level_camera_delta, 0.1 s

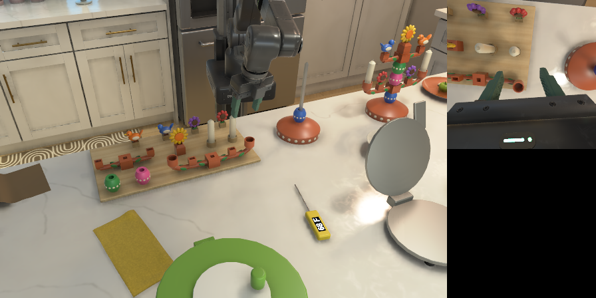R 60 560 958, -13 97 21, 85 0 53, 63. Base. Camera 1613, 0 59 81, 100 0 0

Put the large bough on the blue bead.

R482510481507461507500 B500500500
